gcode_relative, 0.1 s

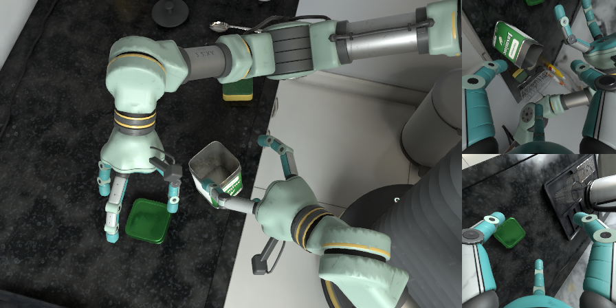R 657 -346 153, 44 43 -79, 89 -33 31, 121, tips 0 -69 147, 59 34 146, -60 35 147. L 478 -283 192, 13 -83 -55, 90 -13 42, 113, tips 0 64 147, 56 -32 146, -56 -32 146. Camera 625 -69 880, -20 -35 -92, -86 51 -1

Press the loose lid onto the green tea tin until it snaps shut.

T1 G91 G1 X-0.1 Y0.5 Z-11.5 A0.0 B0.0 C0.0 S111.2
T2 G91 G1 X-0.1 Y-2.6 Z-11.9 A0.0 B-0.1 C0.6 S98.6
T2 M100 (index) -1.0 0.5 0.0
T2 M100 (middle) 1.0 0.5 0.0
